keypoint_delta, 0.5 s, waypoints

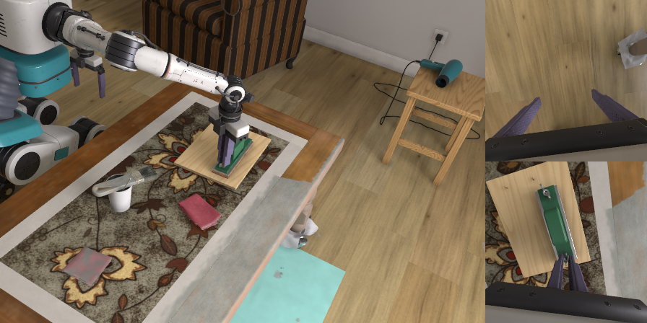R 61 953 1107, 0 100 1, 65 0 -76, 12. L -510 1154 1717, 0 100 0, 87 0 -48, 128. Base. Camera 1528, 8 65 76, 99 -12 0

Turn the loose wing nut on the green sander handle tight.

R500505500535501505465501495 B500500500
